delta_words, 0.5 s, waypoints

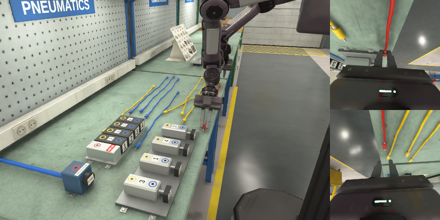R 336 429 1371, 16 81 56, -96 0 28, 22. L 162 483 855, -18 81 -55, 95 0 -31, 12. Base. Camera 510, 0 43 90, 100 0 0

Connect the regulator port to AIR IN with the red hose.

R left 3 down 67 near 1 cw 2 L right 0 close 12 B500500500
